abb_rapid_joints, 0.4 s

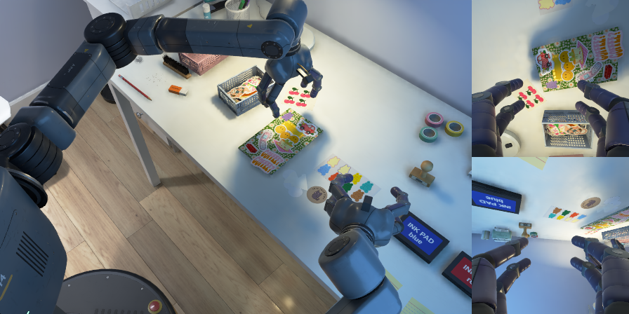R joints 79 14 -72 59 -73 47 49, 779 226 140, 27 81 -51, -95 32 0, 77, tips 22 -48 176, 22 48 176, -22 48 176, -22 -48 176. L joints 106 77 -96 95 89 -98 50, 616 558 96, 5 8 -100, -84 -54 -8, 97, tips 22 58 176, 22 -59 176, -22 -59 176, -22 59 176. Torso joints 385. Camera 598 -279 934, -11 60 -79, 99 7 -8
T_ROB_R: MoveAbsJ [78.5,13.6,-71.7,58.5,-72.8,47.2,48.6], vmax, fine, tool0;
T_ROB_R: g_MoveTo 77.3;
T_ROB_R: Set_thumb [21.9,-48.5,176.1];
T_ROB_R: Set_index [22.1,48.1,176.4];
T_ROB_R: Set_middle [-22.1,47.9,175.9];
T_ROB_R: Set_ring [-22.1,-48.1,175.9];
T_ROB_L: MoveAbsJ [106.2,77.2,-95.9,94.7,89.4,-98.0,49.9], vmax, fine, tool0;
T_ROB_L: g_MoveTo 97.4;
T_ROB_L: Set_thumb [22.2,57.5,176.3];
T_ROB_L: Set_index [22.1,-59.1,176.0];
T_ROB_L: Set_middle [-22.1,-58.7,175.7];
T_ROB_L: Set_ring [-22.1,58.9,176.0];
Set_torso [384.7];

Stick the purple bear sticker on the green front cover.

T_ROB_R: MoveAbsJ [78.6,13.5,-71.7,58.4,-72.8,47.2,48.6], vmax, fine, tool0;
T_ROB_R: g_MoveTo 79.8;
T_ROB_R: Set_thumb [21.9,-49.2,176.1];
T_ROB_R: Set_index [22.1,49.5,176.3];
T_ROB_R: Set_middle [-22.1,49.0,175.8];
T_ROB_R: Set_ring [-22.1,-49.2,175.8];
T_ROB_L: MoveAbsJ [110.9,74.2,-97.1,97.1,92.2,-101.3,55.2], vmax, fine, tool0;
T_ROB_L: g_MoveTo 100.4;
T_ROB_L: Set_thumb [22.2,60.0,176.1];
T_ROB_L: Set_index [22.1,-59.9,176.0];
T_ROB_L: Set_middle [-22.1,-59.5,175.6];
T_ROB_L: Set_ring [-22.1,59.5,175.3];
